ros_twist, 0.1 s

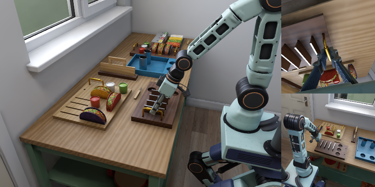R 410 16 85, 37 1 -93, 2 100 2, 12. Base. Camera 256 840 707, 22 -81 -54, -96 -27 2

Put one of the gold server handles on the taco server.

twist: {linear: {x: 0.002, y: 0.000, z: -0.026}, angular: {x: 0.00, y: 0.00, z: 0.00}}
gripper: {position: 0.000}
cmd_vel: {linear: {x: 0.000, y: 0.000}, angular: {z: 0.00}}
